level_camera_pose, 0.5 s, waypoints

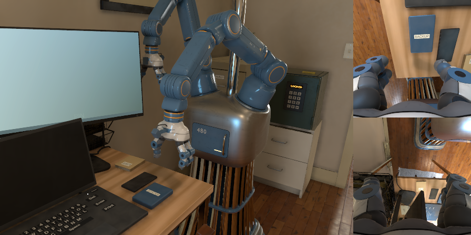R -103 219 1257, 0 100 0, 83 0 -56, 115, tips 0 -72 116, 15 70 117, -15 70 117. L -2 378 814, -3 100 -5, -83 0 56, 81, tips 0 52 118, 15 -52 118, -15 -52 118. Camera 519, 1 30 96, 100 -4 0
R474555564500600500583500444115t500500500i500500500m500500500 L499595454497600495417500556081t500500500i500500500m500500500

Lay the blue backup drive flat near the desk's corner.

L483613444495600493417500556094t500507498i500494500m500494500
